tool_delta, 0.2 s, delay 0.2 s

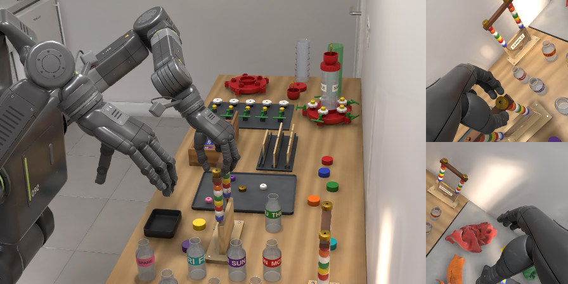R -150 482 823, 0 100 0, 98 0 -20, 96, tips 15 -12 123, 21 106 124, 4 106 125, -13 107 122, -28 104 102. L -29 667 1175, -1 100 1, -90 -1 44, 29, tips 15 -25 124, 24 -68 125, 6 -69 126, -10 -40 66, -21 -39 59. Base. Camera 914, -2 46 89, 100 5 0

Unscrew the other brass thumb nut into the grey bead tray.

R501501500500500500500 L498498501501500587501t500501500i500500500m500500500r500500500l500500500 B500500500
